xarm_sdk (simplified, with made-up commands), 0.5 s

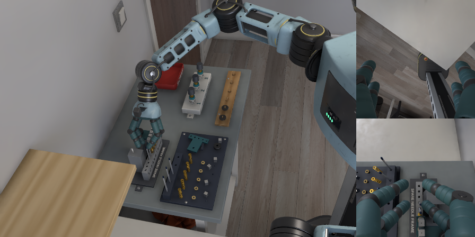R 549 -336 145, 33 47 -82, 82 -58 0, 18, tips 19 -17 131, 19 17 131, -19 17 131, -19 -16 131. L 443 260 285, 0 0 -100, 0 -100 0, 112, tips 19 66 131, 19 -66 131, -19 -66 131, -19 66 131. Base. Camera 628 460 1072, -16 -66 -73, -93 35 -11
right.set_servo_cartesian([549.0, -335.7, 144.6, 179.9, -34.9, 54.9])
right.set_gripper_position(140)
right.move_thumb(18.6, -17.4, 131.0)
right.move_index(18.6, 17.3, 131.2)
right.move_middle(-18.6, 16.9, 130.9)
right.move_ring(-18.6, -16.5, 131.0)
left.set_servo_cartesian([442.7, 259.5, 285.2, 180.0, 0.1, 0.1])
left.set_gripper_position(850)
left.move_thumb(18.6, 66.1, 131.0)
left.move_index(18.6, -66.1, 131.0)
left.move_middle(-18.6, -66.1, 131.0)
left.move_ring(-18.6, 66.1, 131.0)
base.move(0.0, 0.0, 0.0)

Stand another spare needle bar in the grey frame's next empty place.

right.set_servo_cartesian([502.7, -267.4, 128.7, 180.0, -34.9, 54.9])
right.set_gripper_position(133)
right.move_thumb(18.6, -16.9, 131.0)
right.move_index(18.6, 16.8, 131.2)
right.move_middle(-18.6, 17.1, 130.9)
right.move_ring(-18.6, -16.0, 130.9)
left.set_servo_cartesian([442.4, 260.1, 285.2, 179.9, 0.1, 0.1])
base.move(-0.1, 0.0, 0.0)
